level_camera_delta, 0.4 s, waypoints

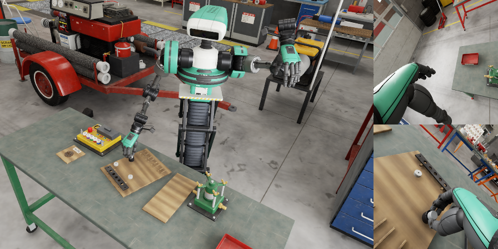R -243 1057 1239, 0 100 0, -55 0 -83, 14, tips 15 33 124, 24 62 125, 6 61 125, -10 40 64, -21 39 57. L 440 460 1099, 0 100 0, -12 0 99, 96, tips 15 12 123, 21 -106 124, 4 -106 125, -13 -107 122, -28 -104 102. Base. Camera 1103, 4 55 83, 100 -7 0

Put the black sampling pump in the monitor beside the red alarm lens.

R493473507500500500487t503523491i498489496m500488494r500500495l500500497 L500500500 B500500500
